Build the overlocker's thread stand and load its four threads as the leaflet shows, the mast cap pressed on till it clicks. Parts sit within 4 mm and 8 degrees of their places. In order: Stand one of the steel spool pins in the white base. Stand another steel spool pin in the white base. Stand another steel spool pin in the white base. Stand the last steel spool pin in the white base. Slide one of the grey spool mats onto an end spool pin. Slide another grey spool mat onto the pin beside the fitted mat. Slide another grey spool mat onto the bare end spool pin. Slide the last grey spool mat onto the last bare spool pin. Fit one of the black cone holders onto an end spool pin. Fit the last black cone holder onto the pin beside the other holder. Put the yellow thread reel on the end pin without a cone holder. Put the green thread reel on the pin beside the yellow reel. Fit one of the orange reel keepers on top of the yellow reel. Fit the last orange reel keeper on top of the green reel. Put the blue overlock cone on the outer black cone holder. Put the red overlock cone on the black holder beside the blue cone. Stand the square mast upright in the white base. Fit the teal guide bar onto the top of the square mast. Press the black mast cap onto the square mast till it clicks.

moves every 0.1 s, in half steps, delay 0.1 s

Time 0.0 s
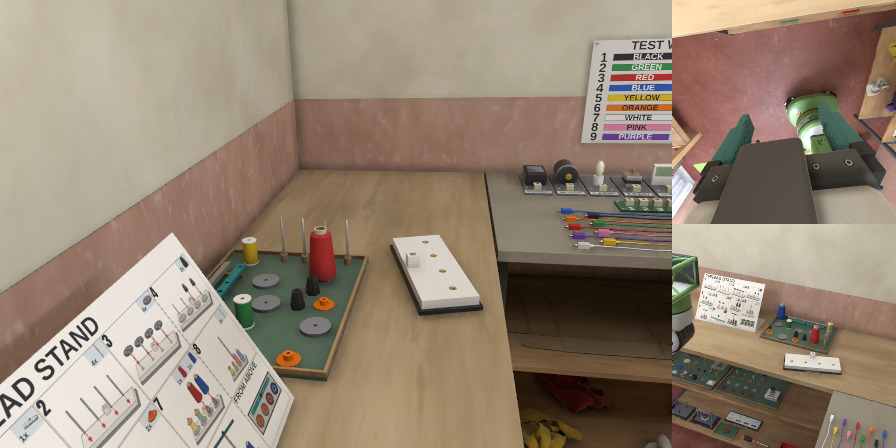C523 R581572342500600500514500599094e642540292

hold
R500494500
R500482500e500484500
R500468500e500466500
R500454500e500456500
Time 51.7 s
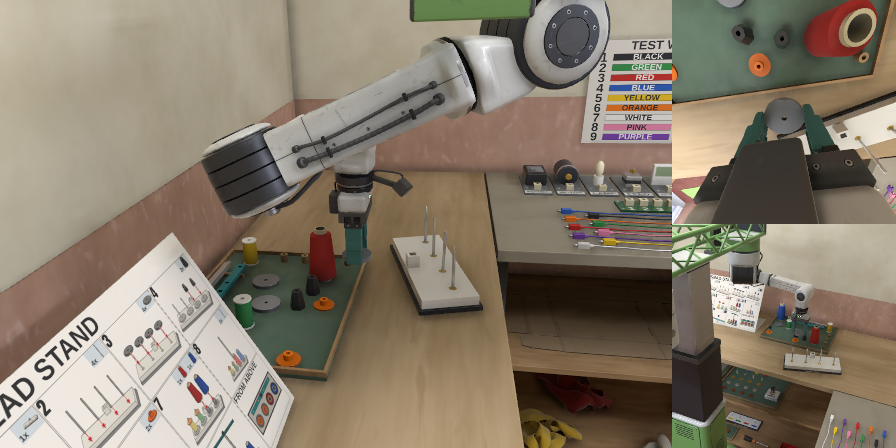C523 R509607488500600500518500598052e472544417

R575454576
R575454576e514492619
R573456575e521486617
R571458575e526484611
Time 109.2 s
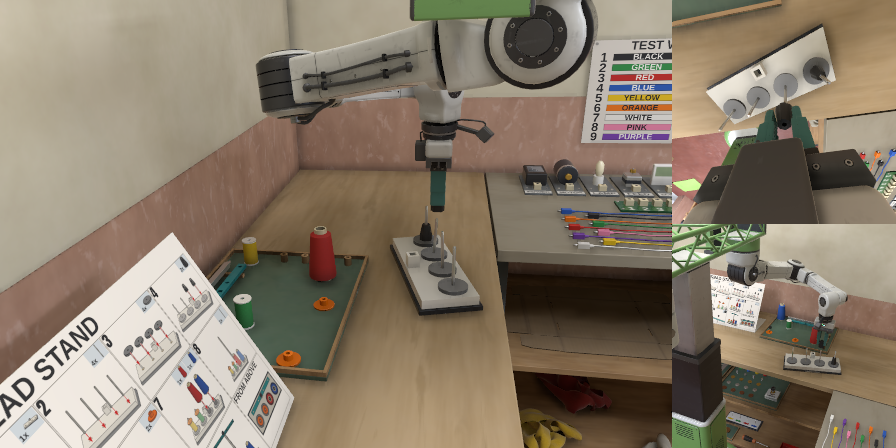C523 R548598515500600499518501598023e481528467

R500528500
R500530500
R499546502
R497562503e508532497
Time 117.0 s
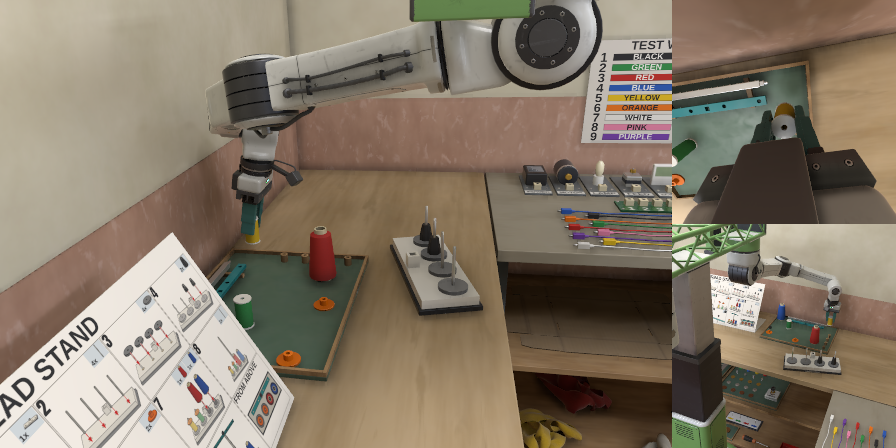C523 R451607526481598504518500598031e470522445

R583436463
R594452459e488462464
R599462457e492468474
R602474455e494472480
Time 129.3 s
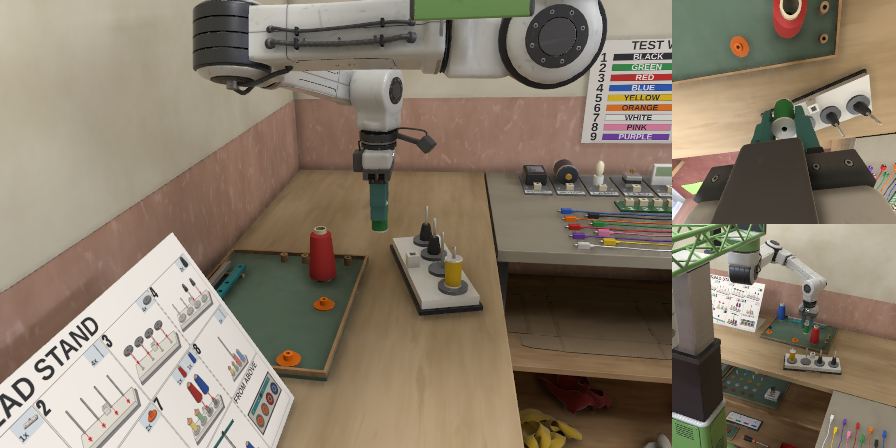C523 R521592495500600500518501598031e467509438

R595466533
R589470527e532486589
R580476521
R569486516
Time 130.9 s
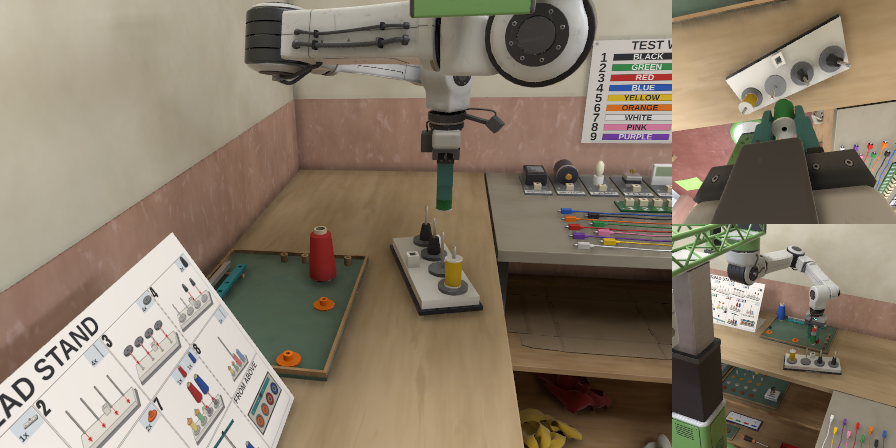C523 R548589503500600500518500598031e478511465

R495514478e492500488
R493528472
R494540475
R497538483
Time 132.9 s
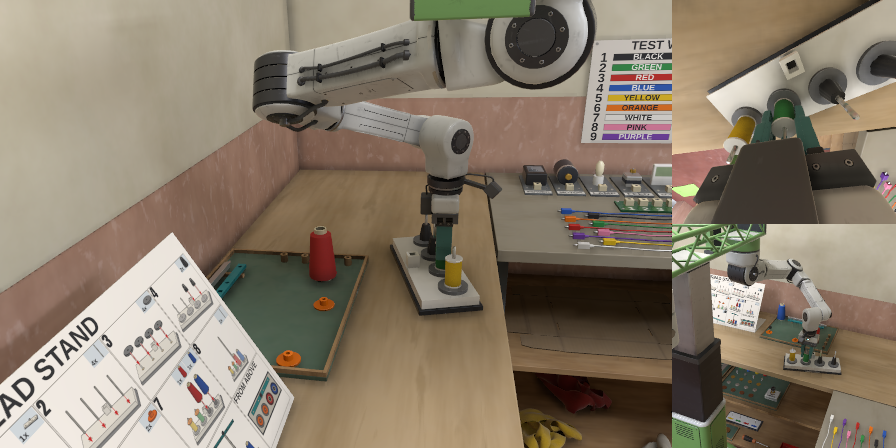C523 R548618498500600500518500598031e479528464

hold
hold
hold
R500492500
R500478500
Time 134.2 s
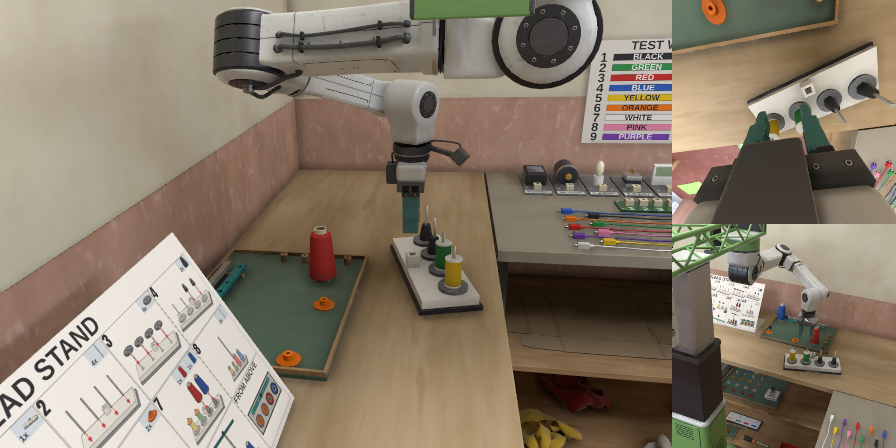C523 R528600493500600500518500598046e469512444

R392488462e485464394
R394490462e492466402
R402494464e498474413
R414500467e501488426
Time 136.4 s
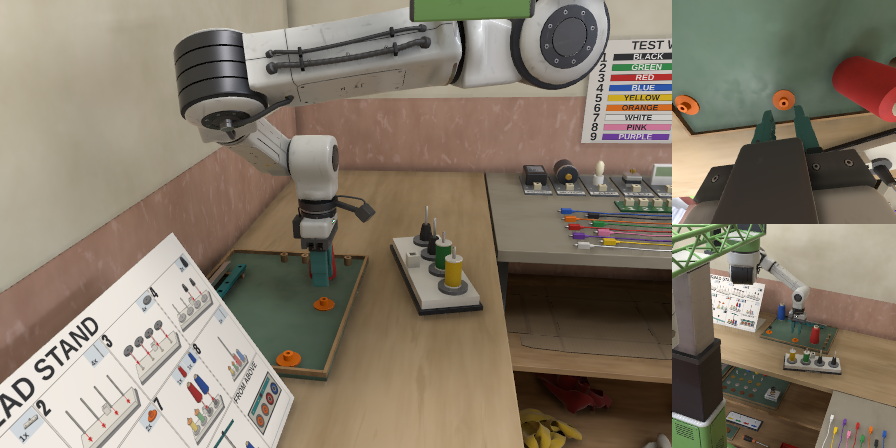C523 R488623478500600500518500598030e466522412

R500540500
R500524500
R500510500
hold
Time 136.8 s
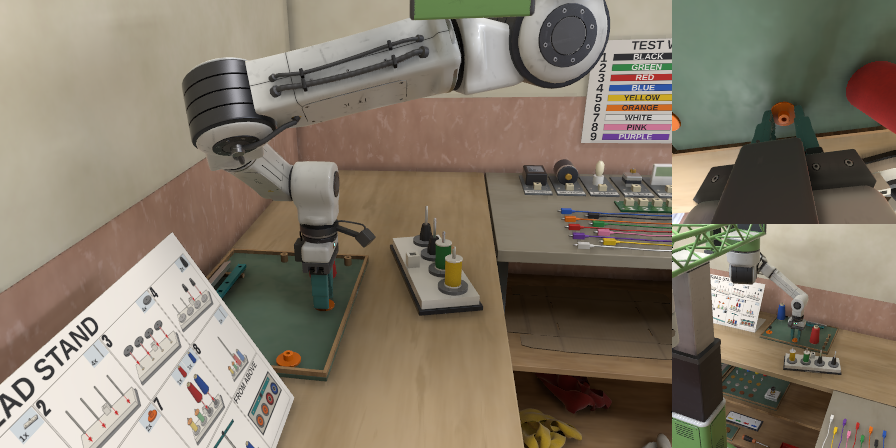C523 R488631478500600500518500598030e467527413

hold
hold
R501500498500500500470
hold
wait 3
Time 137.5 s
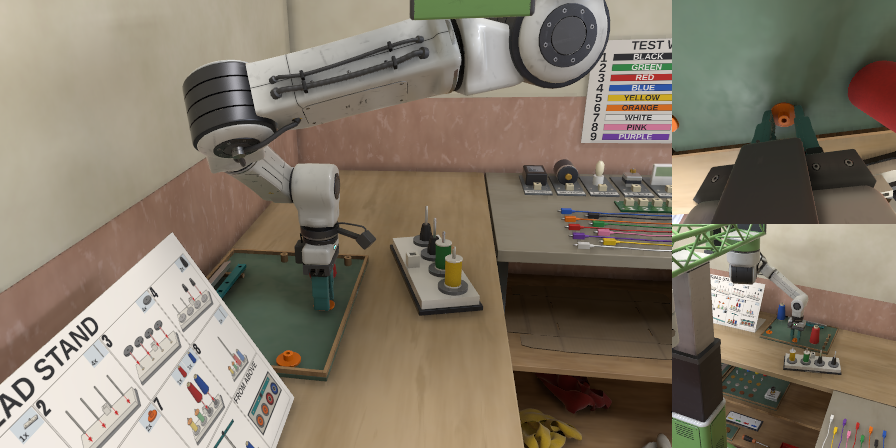C523 R488631478500600500518500598029e467527413

hold
hold
hold
R502492501
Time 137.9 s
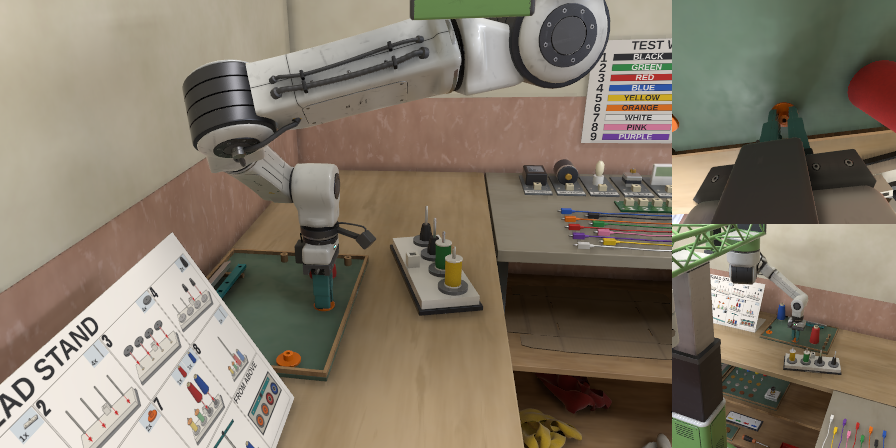C523 R488631478500600500518500598015e467527413

R504480502
R518462504e494470504
R542444504
R568432509
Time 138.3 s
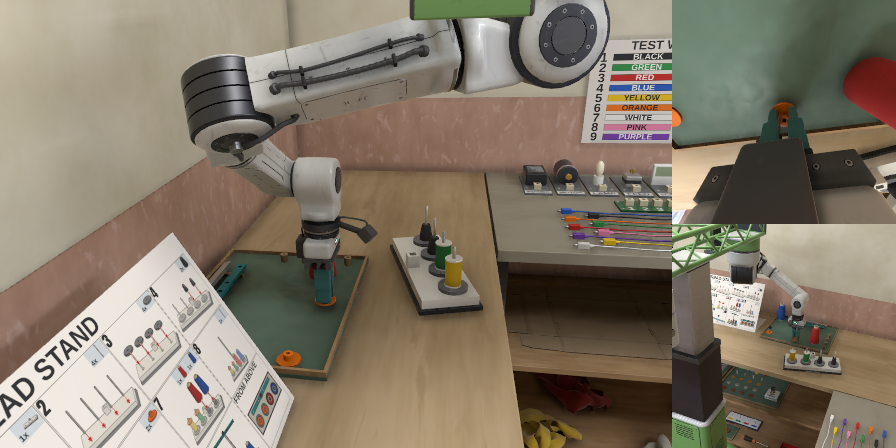C523 R490627478500600500518500598015e466524413

R585430512
R593434512e497474545
R598436512e498474556
R600438513e502486563
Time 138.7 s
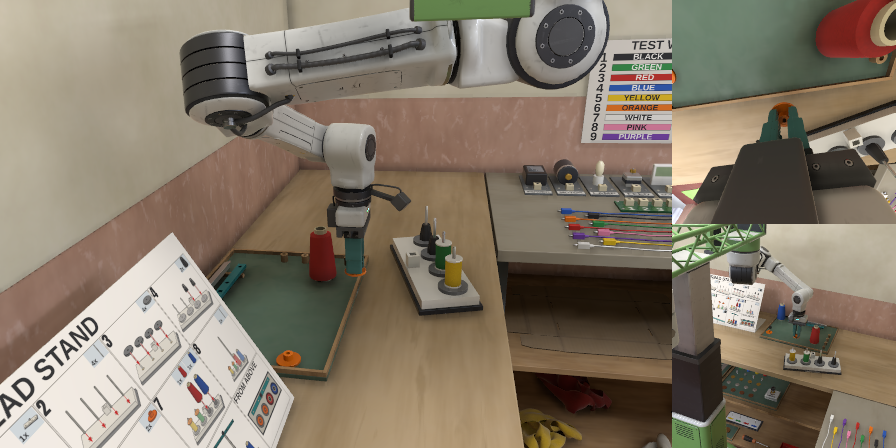C523 R509611481500600500518500598015e465516422

R600440513e507492571
R600444513e510496579
R600446513e515496588
R593454512e519502588
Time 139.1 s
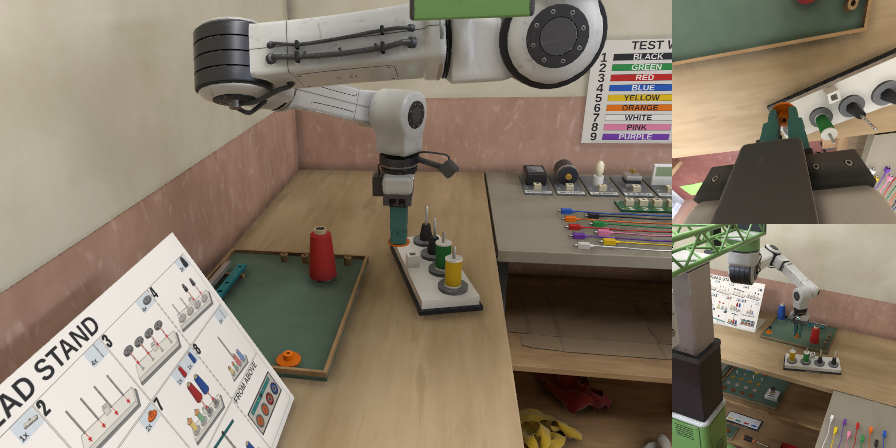C523 R529599484500600500518500598015e468515439

R584462510e526500587
R569474508
R557486506
R540498505
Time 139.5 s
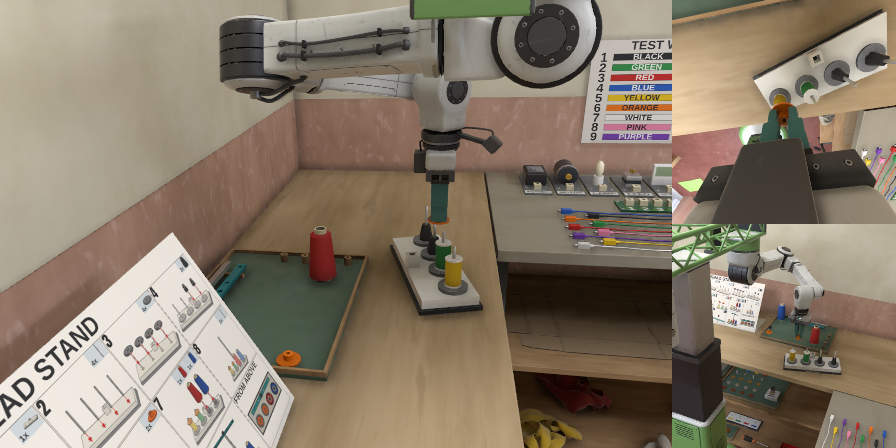C523 R546592485500600500518500598015e473516454

R522506504
R511508501
hold
hold
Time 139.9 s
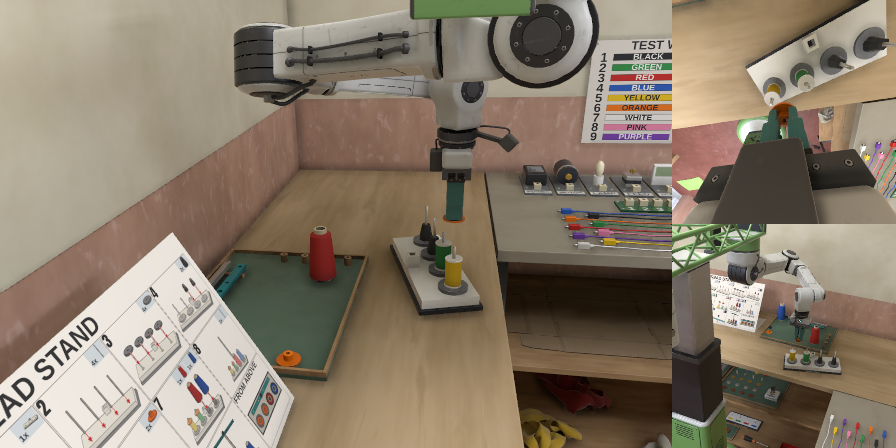C523 R550593486500600499518501598015e475518458

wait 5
R500504491
R498512481
R495526473e494512484
R495538472e494518484
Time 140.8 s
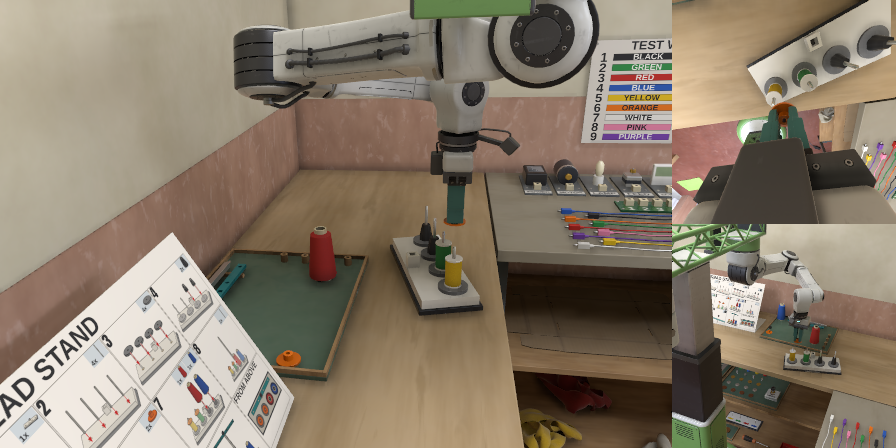C523 R550595484500600500518500598015e474519456

R498540479
R501534489
R499526497
R500522500
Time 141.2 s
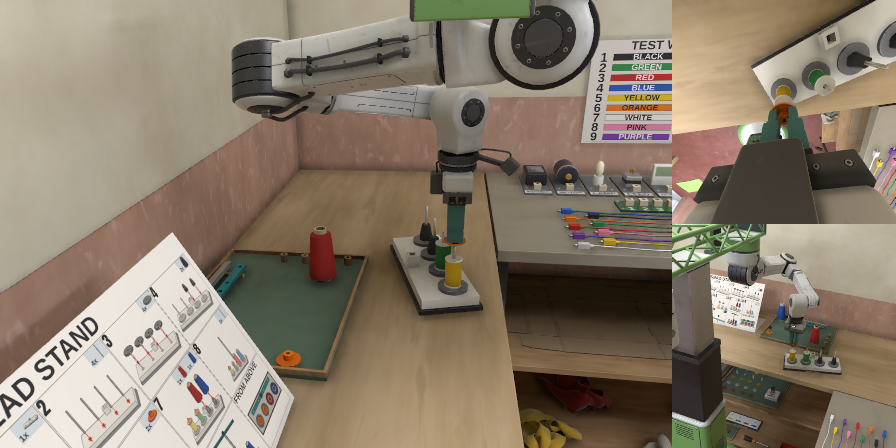C523 R549602480500600500518500598015e474523454

R500522500
R502524501
R502522501
R500518500e502508501
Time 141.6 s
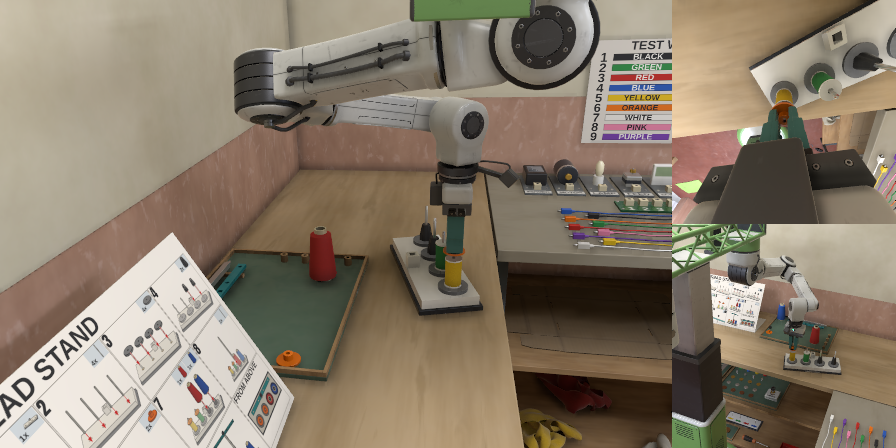C523 R549608480500600500518500598015e474528454

R500510500e501500503
hold
hold
hold
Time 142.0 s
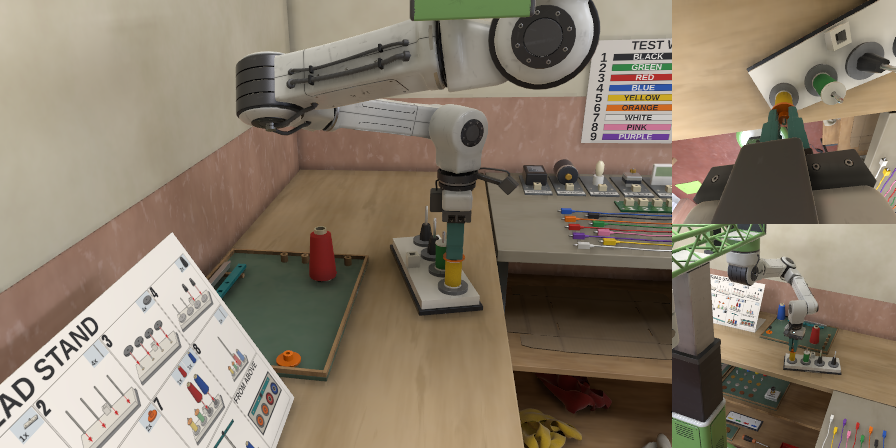C523 R549610480500600500518500598015e474528454

R500500500500500500511
hold
hold
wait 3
Re500514491
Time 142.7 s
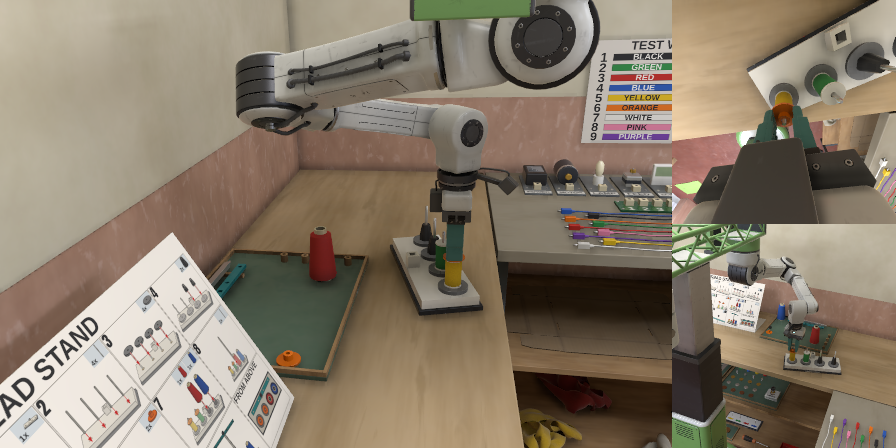C523 R549610480500600500518500598026e474528454

Re498536475
Re501552465
Re502558461
Re507560461
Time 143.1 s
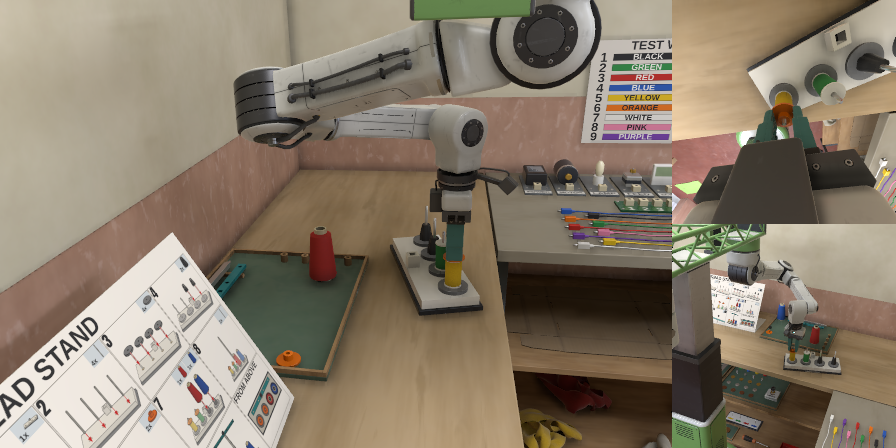C523 R549610480500600500518500598026e474534450

R500496500e509554467
R500484500e504526482
R496468498
R486442496
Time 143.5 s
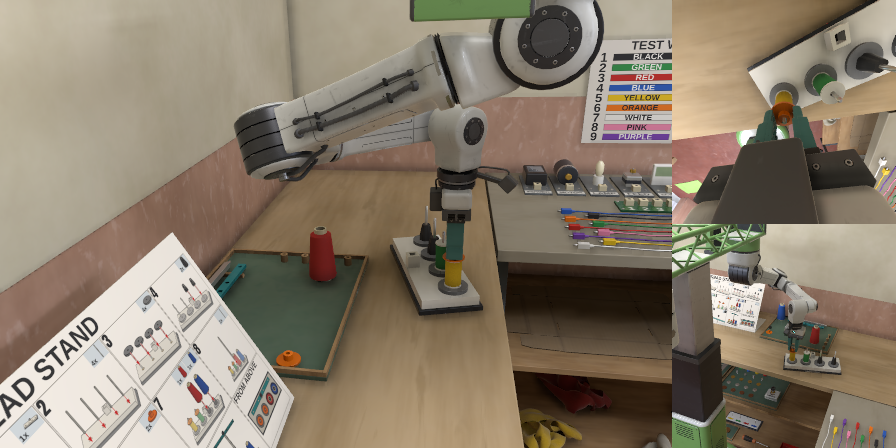C523 R549607480500600500518500598026e475543443

R469428490
R437440480e465440433
R410464470e462434392
R396484459500502500500e470444359
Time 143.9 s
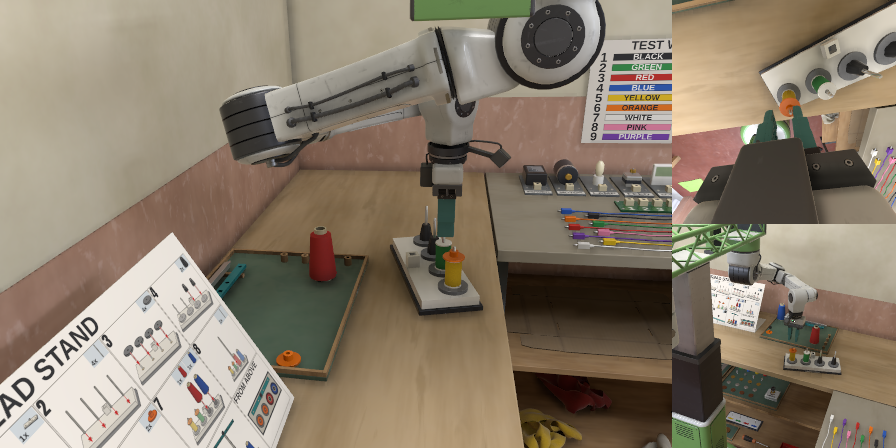C523 R540595477500600500518500598026e469532430

R396496452e488466345
R398502444e504474343
R400502441
R401500437
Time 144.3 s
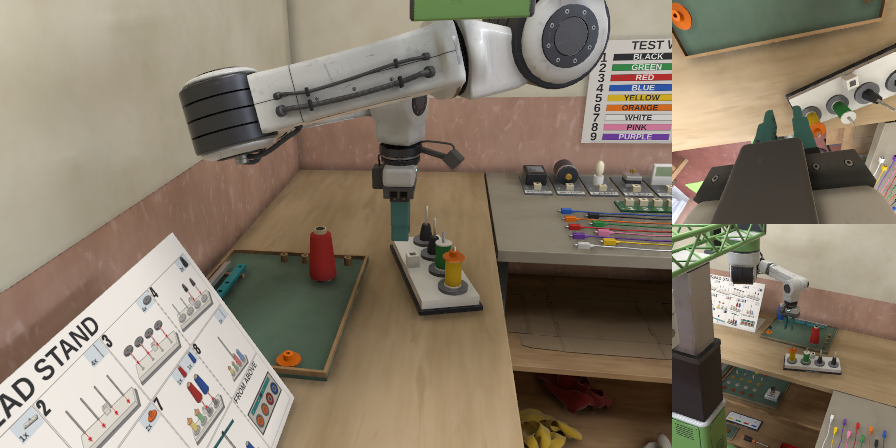C523 R518594467500600500519500598026e469525398

R404500436
R405502434
R407504435499502502500e547482392
R409504434e556510402
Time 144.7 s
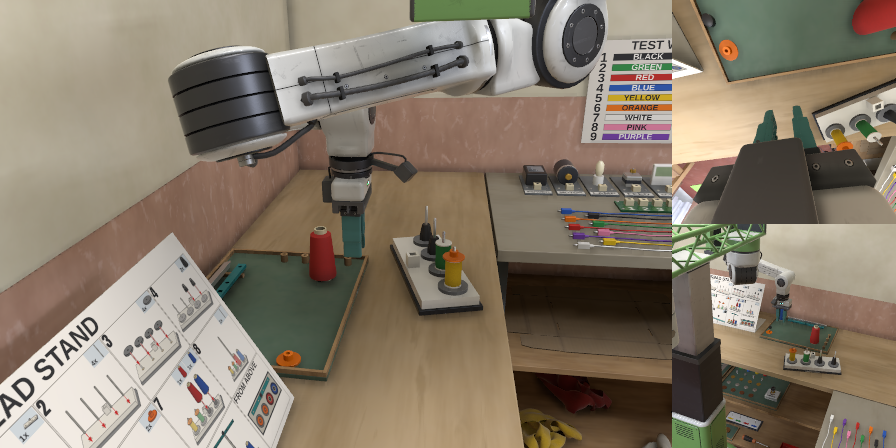C523 R501595455500600500519500598026e474519379

R414508438e559534415
R424512445e548526438
R437516456
R451518467
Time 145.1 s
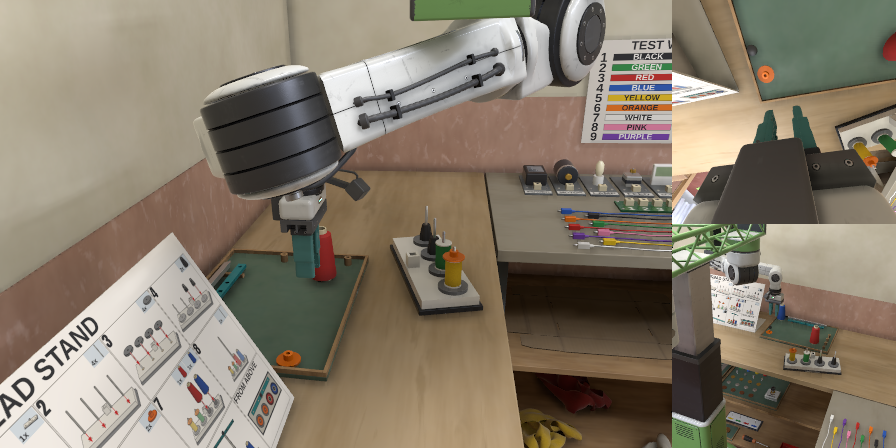C523 R481597441500600500520500598026e487523359

R465520475
R480518486
R492514494
R498508499500502500500
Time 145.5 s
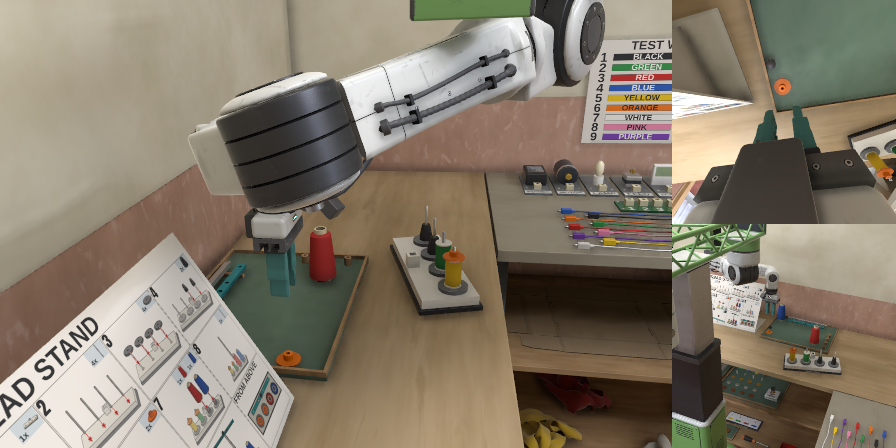C523 R475601437500600500520500598026e489524357

R500502500
R500500500500500500500
hold
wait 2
R503510499
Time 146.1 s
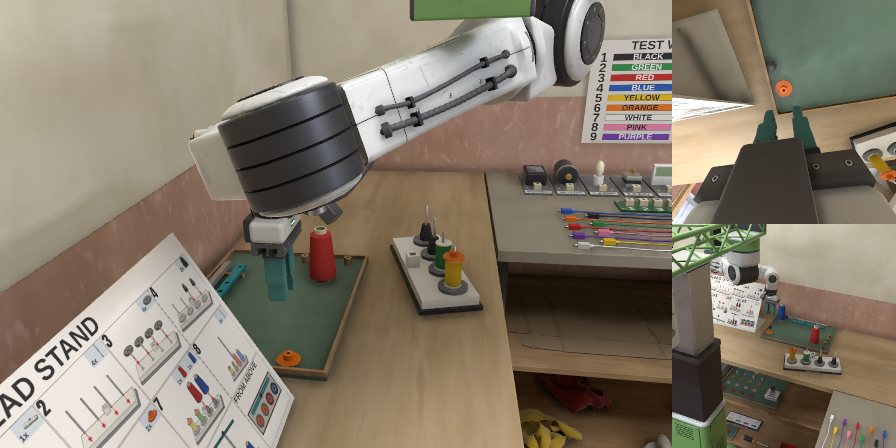C523 R474601436500600500521500598026e489524357

R503526499
R501552498
R500574500e503540508
R500588500e505550513
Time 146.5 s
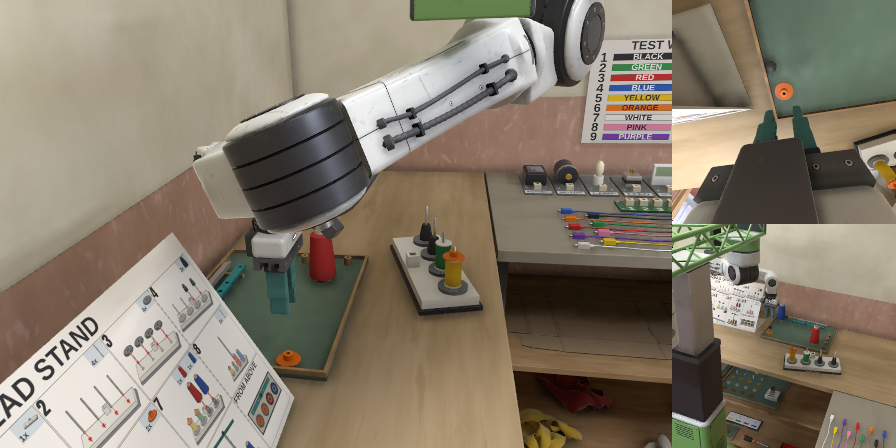C523 R475609436500600500521500598026e490528358

R500588500e507552514
R500576500e506542511
R502560501
R502540501
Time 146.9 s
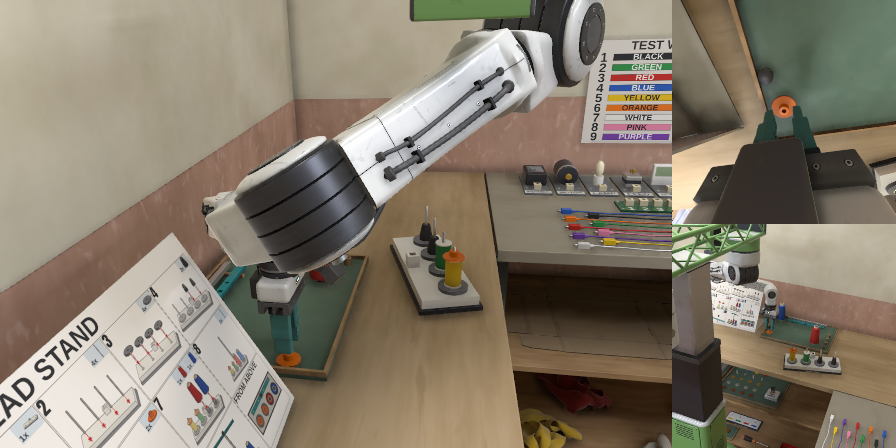C523 R475628436500600500521500598026e491539361

R500524500
R501512498
hold
R500500500
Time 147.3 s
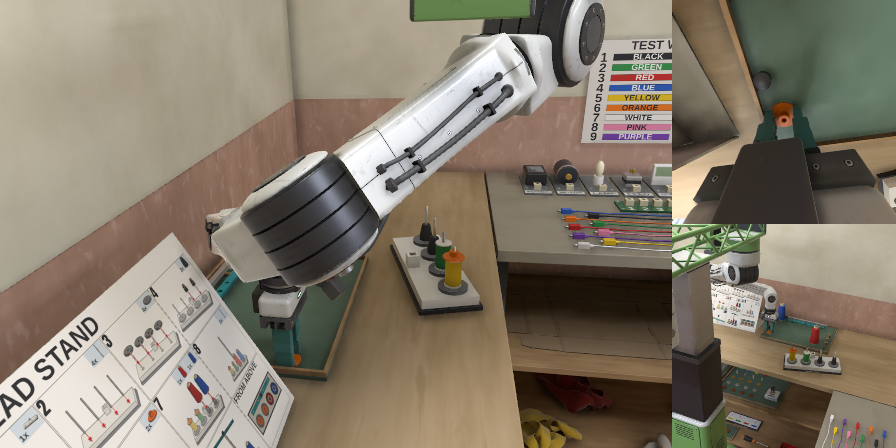C523 R475631436500600500521500598026e492541361

hold
hold
R500500500500500500474
hold
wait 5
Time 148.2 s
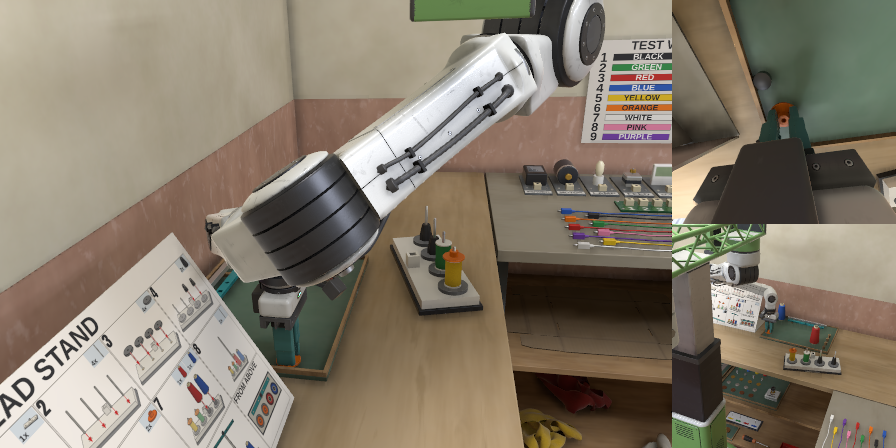C523 R475631436500600500521500598015e492541361

hold
R500494500
R502482501
R512466512
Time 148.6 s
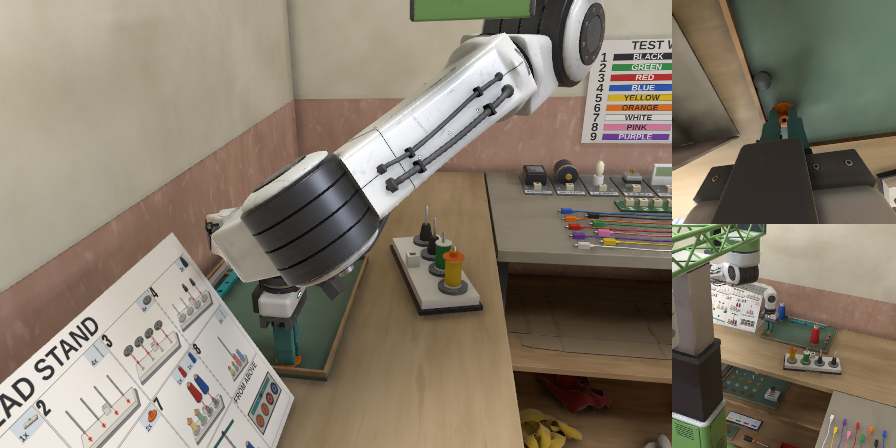C523 R475630436500600500521500598014e491541361

R528452530
R545446549500498500500e475488526
R558446562e466492540
R564448571
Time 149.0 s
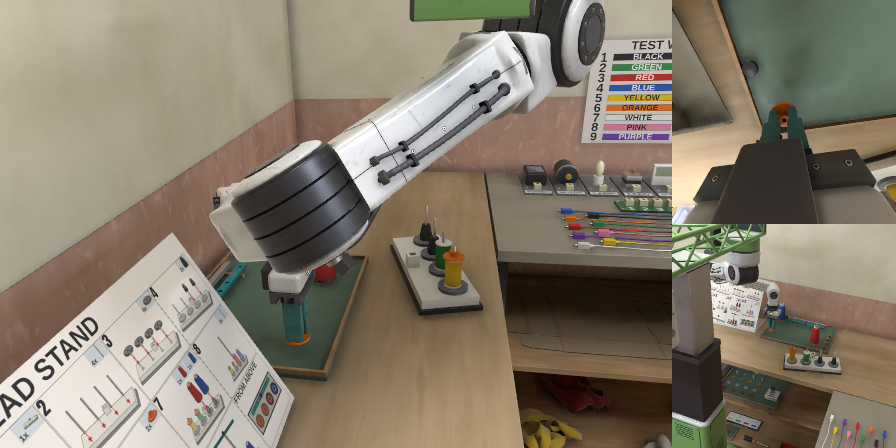C523 R481621443500600500520500598014e487538366

R568454573
R570456574
R571458575e462516582
R572458573e464514593
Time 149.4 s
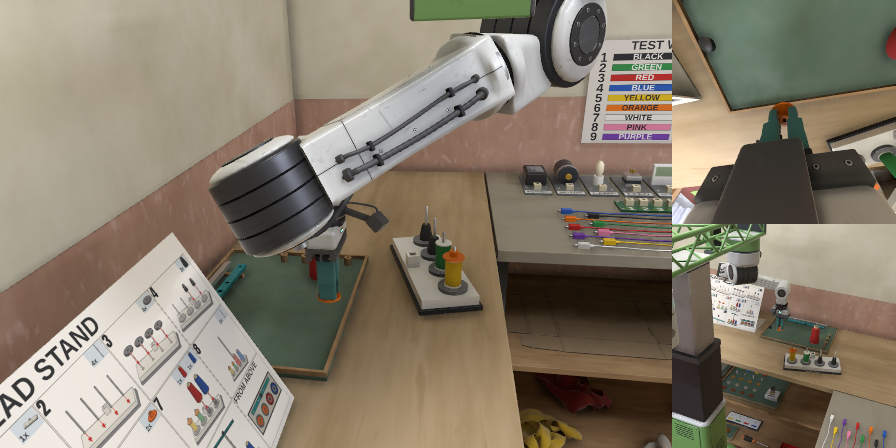C523 R495611459500600500520500598014e479541381

R574458569e468516598
R576458566500498500500e475518603
R579460563e481518608
R583460558e488518613
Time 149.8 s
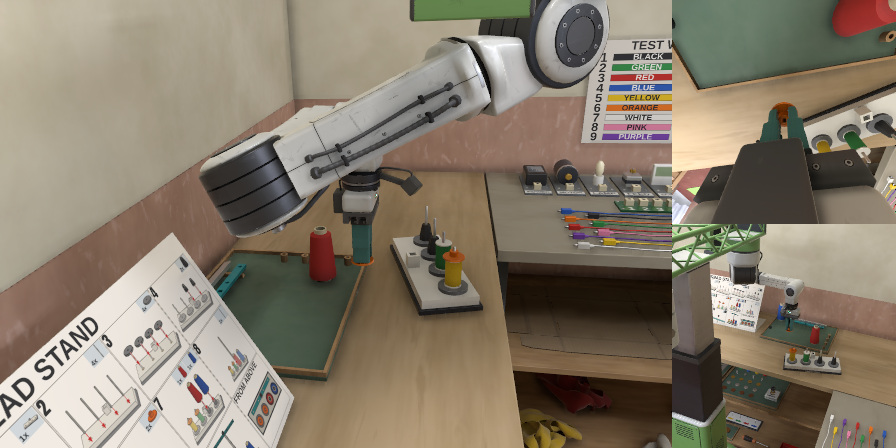C523 R511602473500600500519501598014e474545402

R588458553e491510619
R588460547e489482625
R587464540e494470623
R580470532501498498500e502460615
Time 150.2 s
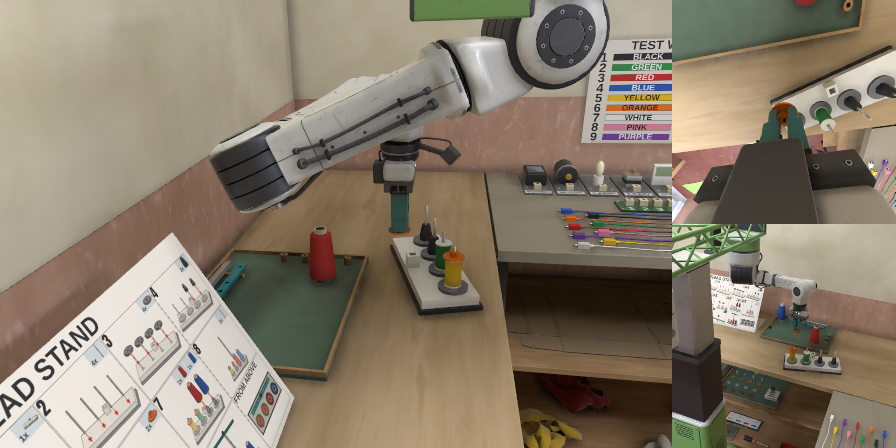C523 R529594484499600499519501598014e472543428

R573478527e510472599
R561490521e517492578
R547504517
R530512512
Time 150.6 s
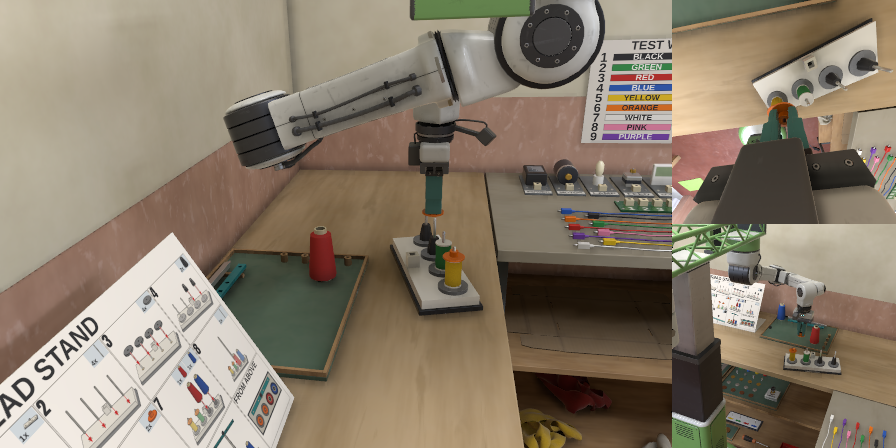C523 R543590489500600500518500598014e475540445

R515514505
R504510502
R500504500
hold
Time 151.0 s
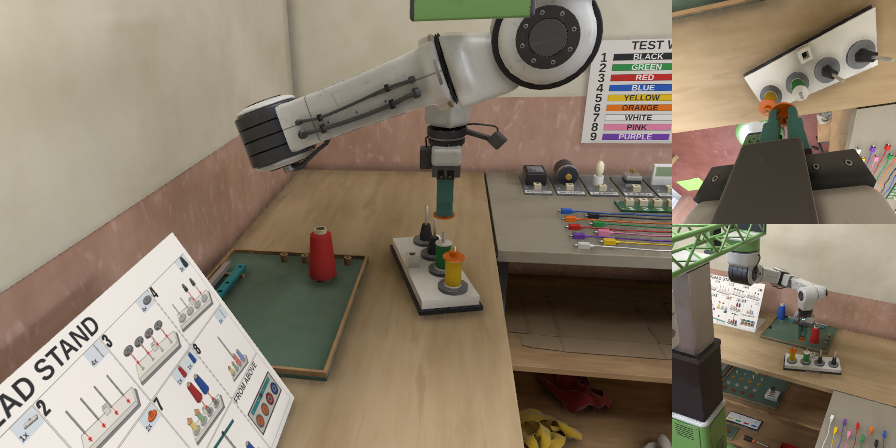C523 R546593490500600500518500598014e476542447

hold
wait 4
R504506511
R506512520
R509526533
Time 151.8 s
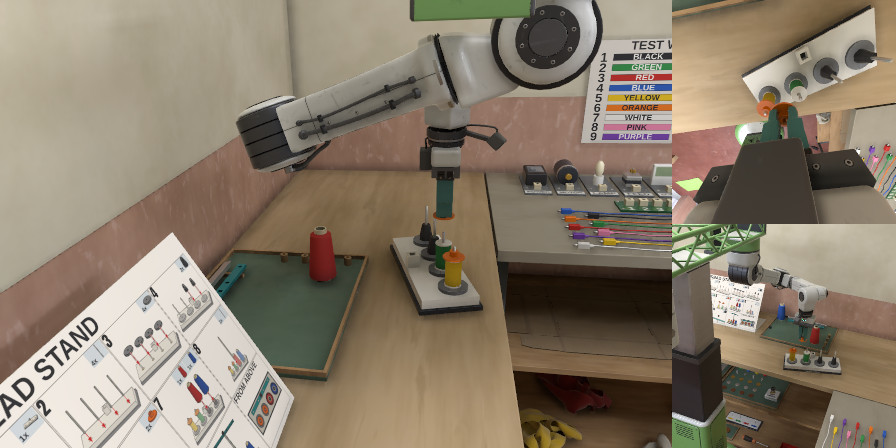C523 R547594492500600500518500598014e477542449

R509538537
R507542528
R505538513
R502528505e504508500
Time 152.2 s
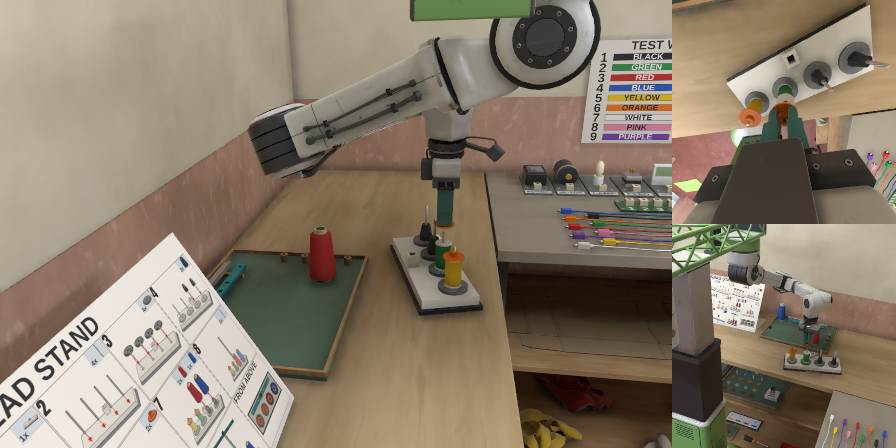C523 R548602498500600499518500598014e480547451

R499522502
R500522500
R502524501
R500522500
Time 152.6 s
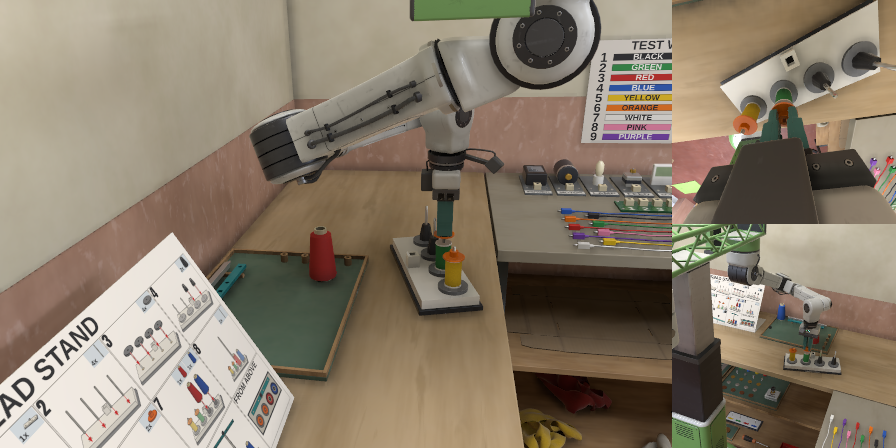C523 R548607498500600500518500598014e480548451

R501518498
R500510500
hold
hold
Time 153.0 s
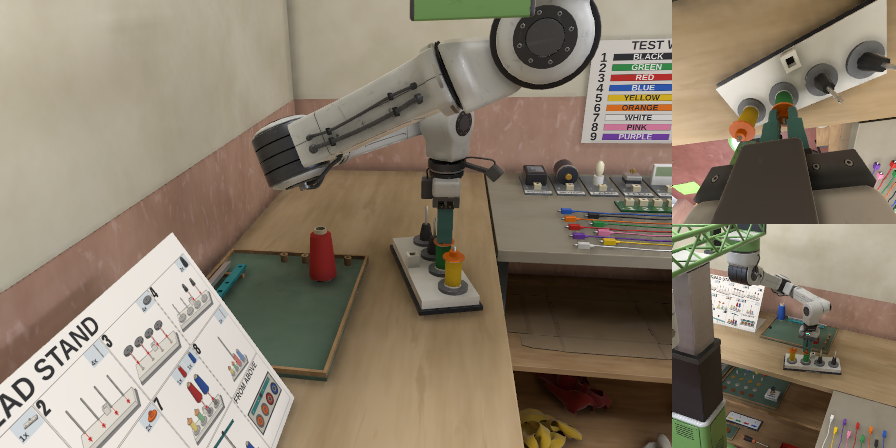C523 R548610498500600500518500598014e481550450

hold
R500500500500500500540
R500500500500500500540
R500500500500500500540
R500500500500500500540
R500500500500500500537
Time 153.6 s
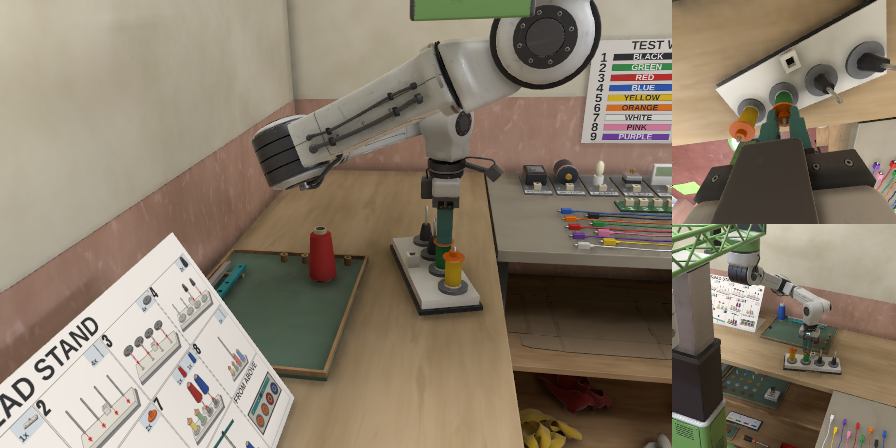C523 R548610498500600500518500598022e481550450

hold
hold
hold
hold
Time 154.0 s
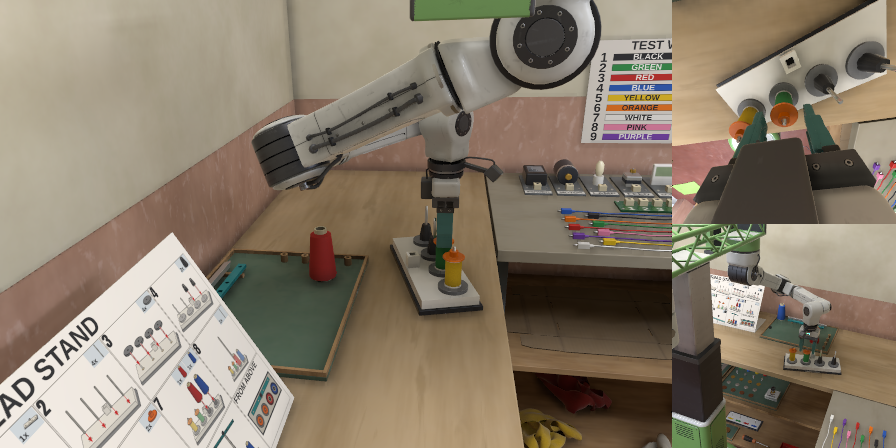C523 R548610498500600500518500598057e481550450

hold
R501492498
R500478500
R482464496501500503500
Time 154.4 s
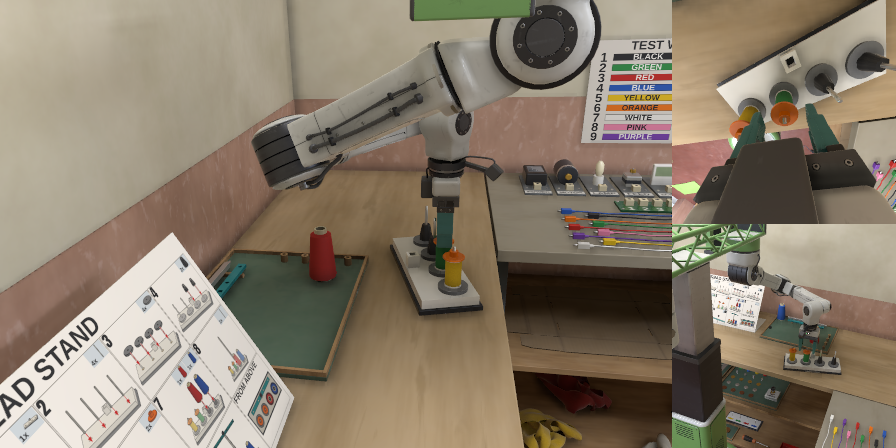C523 R548609498500600500518500598059e481550450

R452456489500500504500e472460474
R421462479502500505500e459452441
R401474472501500507500e458454419
R391486465501500507500e463458404
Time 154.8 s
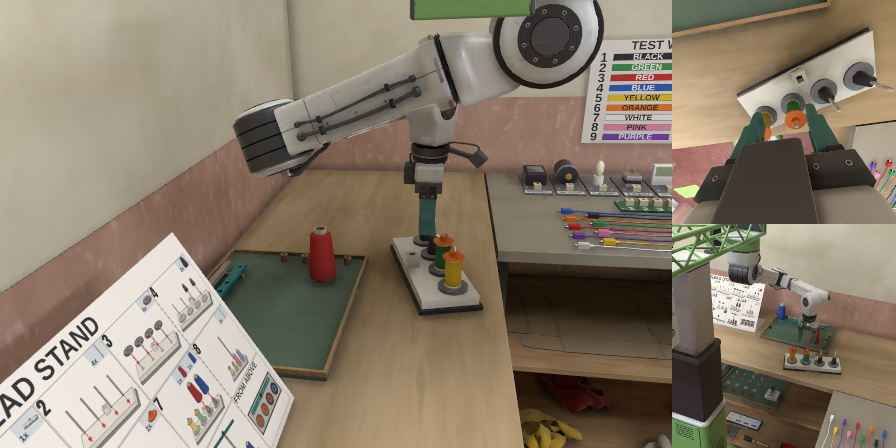C523 R534600494496600501518500598059e473541439

R390490461501500507500e469460395
R390492456499500506500e477462392
R391492454500500504500e486462392
R391492454500500504500e493462396
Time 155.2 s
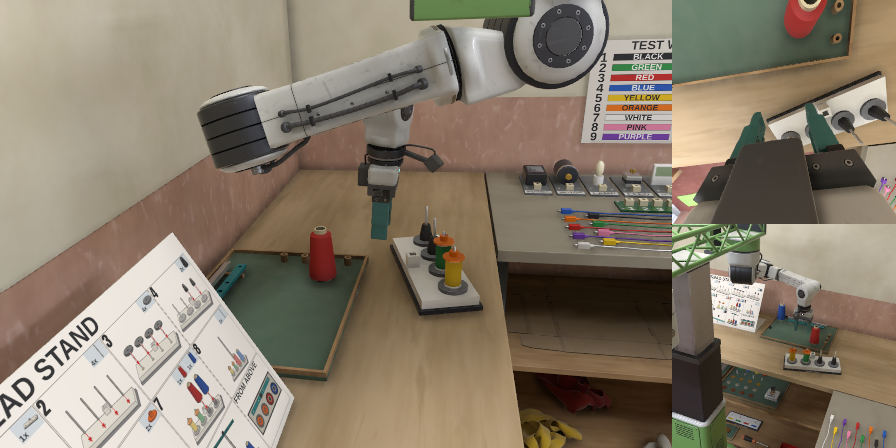C523 R511599486492600501518500598059e468532417

R391492454500500504500e499464401
R393492455500500504500e505466408
R394492453e510468412
R393490451500500504500e514470421
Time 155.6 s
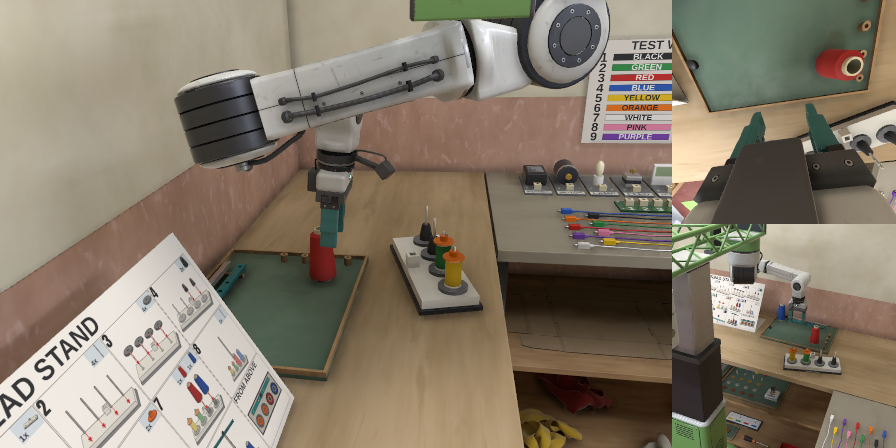C523 R488597476490599502518500598059e469525397

R393490451e516472426
R394490453500500504500e517476435
R394492453500500504500e517480444
R392492453502498505500e517482453
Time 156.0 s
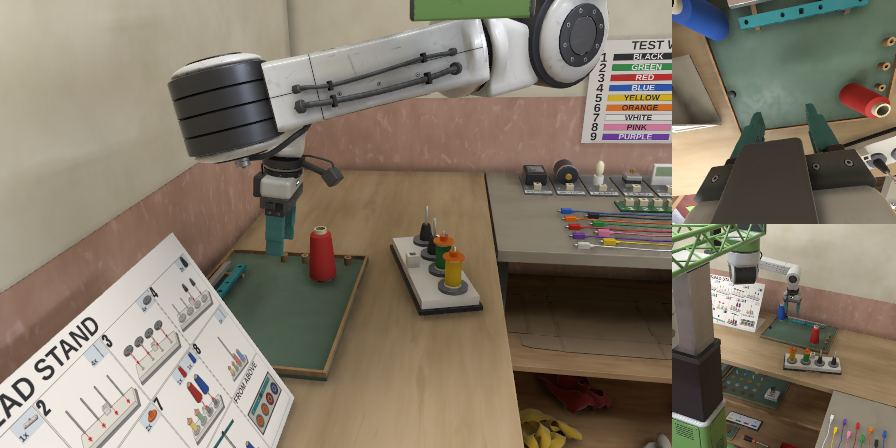C523 R466595466487599502519500598059e472520384

R392492453
R395494452500500504500
R398496453
R407500457500500504500e507498485
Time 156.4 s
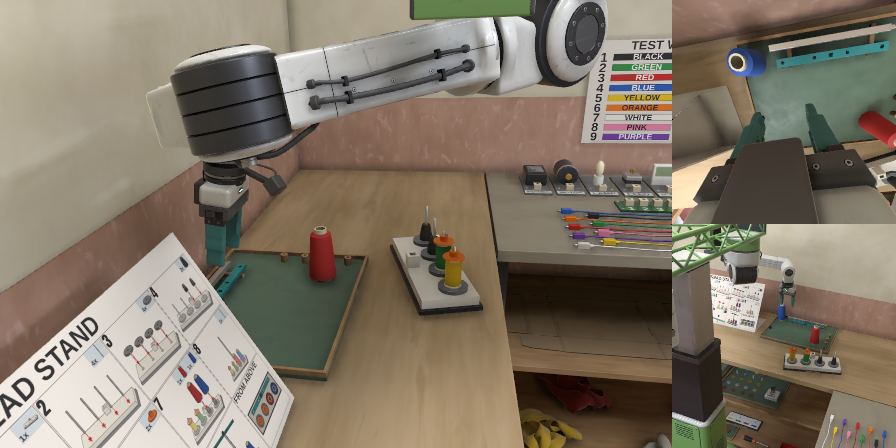C523 R443594456485599502518500598059e475519377

R417504464502500505500e503498493
R432510471
R447514476500500504500
R465516484500500504500
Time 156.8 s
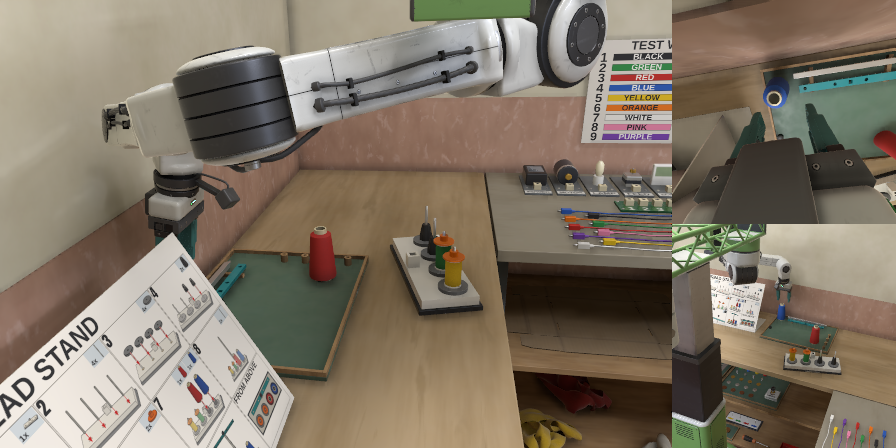C523 R429596449483598503518500598059e476520376

R482514492
R493510497
hold
hold
